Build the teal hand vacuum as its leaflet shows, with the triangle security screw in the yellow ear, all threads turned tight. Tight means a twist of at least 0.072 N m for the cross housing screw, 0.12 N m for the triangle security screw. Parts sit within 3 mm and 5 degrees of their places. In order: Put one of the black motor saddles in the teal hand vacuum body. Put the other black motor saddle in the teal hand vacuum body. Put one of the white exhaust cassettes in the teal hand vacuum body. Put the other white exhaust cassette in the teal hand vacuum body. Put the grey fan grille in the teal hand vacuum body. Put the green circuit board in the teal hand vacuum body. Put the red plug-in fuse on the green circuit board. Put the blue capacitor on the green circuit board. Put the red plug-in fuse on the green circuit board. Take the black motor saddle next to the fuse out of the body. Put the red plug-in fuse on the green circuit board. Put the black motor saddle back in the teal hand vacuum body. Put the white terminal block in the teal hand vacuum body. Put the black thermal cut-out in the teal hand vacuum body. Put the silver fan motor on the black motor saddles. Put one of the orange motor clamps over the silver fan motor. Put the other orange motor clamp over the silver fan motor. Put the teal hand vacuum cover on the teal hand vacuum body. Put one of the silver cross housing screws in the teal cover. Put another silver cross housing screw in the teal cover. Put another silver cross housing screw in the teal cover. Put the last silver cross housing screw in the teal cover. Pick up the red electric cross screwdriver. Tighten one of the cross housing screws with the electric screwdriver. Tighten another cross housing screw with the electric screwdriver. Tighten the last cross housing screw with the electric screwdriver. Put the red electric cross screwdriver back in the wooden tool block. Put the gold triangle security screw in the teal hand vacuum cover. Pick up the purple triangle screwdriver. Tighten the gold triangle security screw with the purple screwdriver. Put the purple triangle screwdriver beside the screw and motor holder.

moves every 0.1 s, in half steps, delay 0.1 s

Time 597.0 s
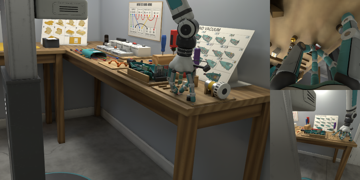C516 R547579527495599512401496489007t500488644i599468639m507512645r494507643l407470644e495432534

R496494502i494502504l502501501
R496492502i494502503
R497490501i494502503l502500501
R497488501i494502503
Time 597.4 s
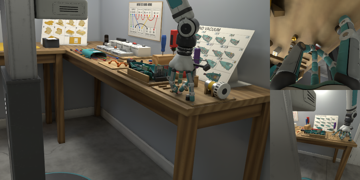C516 R547578528494599512401495489007t500488644i593470643m507512645r494507643l409471645e495431534

R498484499
R498482499
R497484501
R497484501
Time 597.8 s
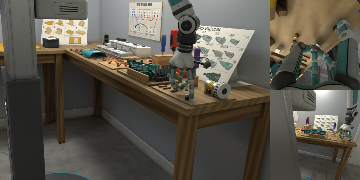C516 R546575527494599513401495489007t500488644i589471645m507512645r494507643l410470645e494429534

R499482502
R499484502
hold
hold
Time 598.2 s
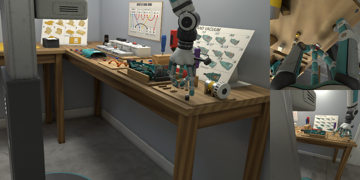C516 R547572528494599513401495489007t500488644i589471645m507512645r494507643l410470645e493427535

hold
R495480504
R491462511498498499500
R481466531498496499500
R472484549498492499500
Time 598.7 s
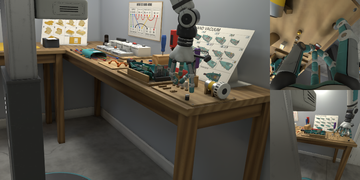C516 R546567529494599512401496488007t500488644i589471645m507512645r494507643l410470645e490422537

R469498558497490498500
R470508559497490498500
R472518553497492498500
R475522544497492498500
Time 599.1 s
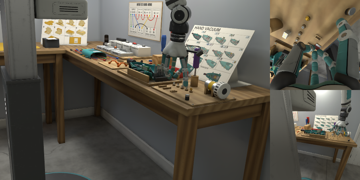C516 R540568542495599509402497482007t500488644i589471645m507512645r494507643l410470645e490419545

R482524529498494499500
R490524517498496499500
R494514506
hold
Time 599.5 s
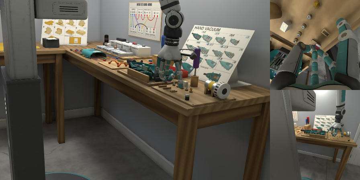C516 R536573547495600507403497478007t500488644i589471645m507512645r494507643l410470645e492421548

R498498499
hold
hold
R500500500
R501504498
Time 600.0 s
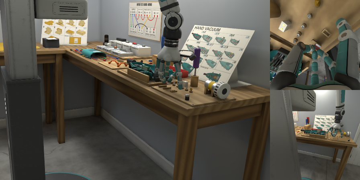C516 R536573547495600507403497478007t500488644i589471645m507512645r494507643l410470645e492421548

R501506498
R501506498
R498508499
R498508499
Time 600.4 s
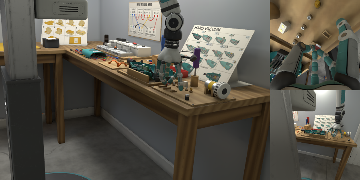C516 R537575547495600507403497478007t500488644i589471645m507512645r494507643l410470645e493423547

R498508499501500498500
R497506501
R497502501
hold
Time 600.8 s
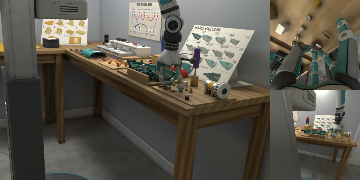C516 R537577547496600508403498478007t500488644i589471645m507512645r494507643l410470645e493424547

R498500499
hold
hold
hold
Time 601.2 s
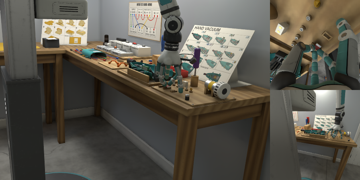C516 R537577547496600508403498478007t500488644i589471645m507512645r494507643l410470645e493424547

Rt500499499i506498497m500499498r498504501l494498497
Rt500490501i513496492m506506500r493511503l484495490
Rt500484502i518494489m509511501r489516504l483495489
Rt500485503m509511502l487496491
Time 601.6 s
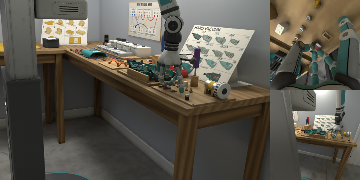C516 R537577547496600508403498478022t500480645i600468639m511515645r489515645l398467638e493424547

Ri510497492m506508502l491497493
Rt500496501i508498493l494498494
Ri506498495
Ri504499497l496499496
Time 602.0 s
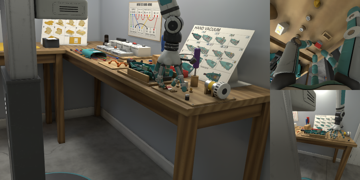C516 R537577547496600508403498478041t500471647i612464630m517523647r483523647l391464633e493424547

Rl498499498
hold
hold
Rl496499496
hold
hold
Rl498499498
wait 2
R499498502l496499496
R499494502
R497490501
R498482499
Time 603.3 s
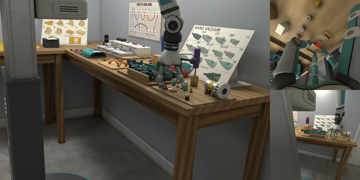C516 R537577547496600508403498478042t500471647i613464629m517523647r483523647l391464633e493423547

R498476499
R497474501
R496474500
R498478499
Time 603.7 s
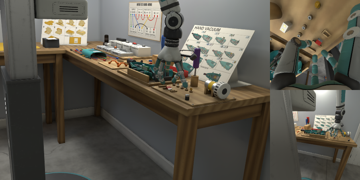C516 R537572547496600508403498478042t500471647i613464629m517523647r483523647l391464633e491419547

R498484499
hold
hold
hold
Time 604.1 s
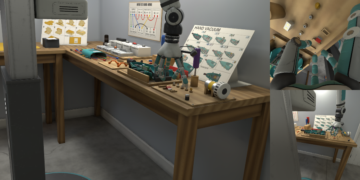C516 R537569547496600508403498478042t500471647i613464629m517523647r483523647l391464633e490418547

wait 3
Rt500514501i500500499m508511500r492511500l493498493
Rm513518504r487518504
Rt500516500i500500499m513518504r487518504
Rt500510498m514518502r487519502l494498493
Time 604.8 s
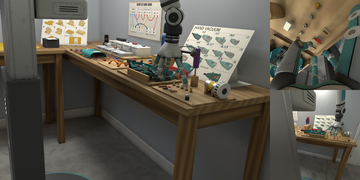C516 R537569547496600508403498478052t500482648i612464629m525534649r475534649l388464630e490418547

Rt500506499m514519500r486519500
Rm514519498r486519498
Rm514519497r486519497
Rm514519495r486519495
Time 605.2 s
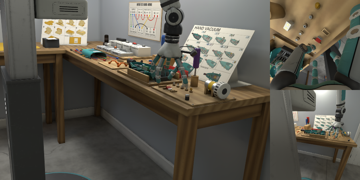C516 R537569547496600508403498478083t500490647i612464629m541556650r459556650l387463629e490418547

Rm513519493r487519493
Rm513518491r487518491
Rm513518490r487518490
Rm512516490r488516490
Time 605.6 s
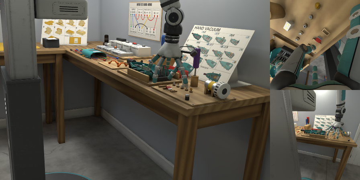C516 R537569547496600508403498478118t500490647i612464629m556577642r444577642l387463629e490418547

Rm509512491r491512491
Rm506508493r494508493
hold
hold
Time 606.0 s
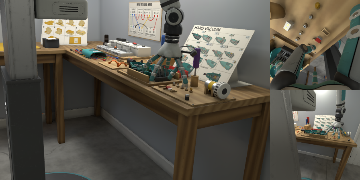C516 R537569547496600508403498478141t500490647i612464629m567591632r433592632l387463629e490418547

hold
R498488499500490500500
R498480496501480498500
R495482492502466497500
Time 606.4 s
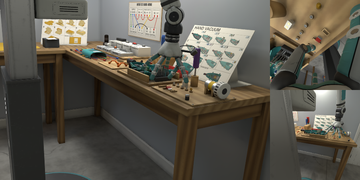C516 R537567547496600508404498470144t500490647i612464629m568593631r432593631l387463629e489416547

R493486489500454496500
R495486485500442496500
R495486485500434496500
R493488484501430494500
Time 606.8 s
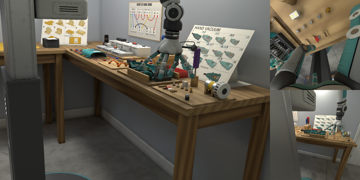C516 R536565544496600507425501434144t500490647i612464629m568593631r432593631l387463629e487414546

R493488484501428494500
R494488482500426496500
R493488484500424496500
R495490485501424494500
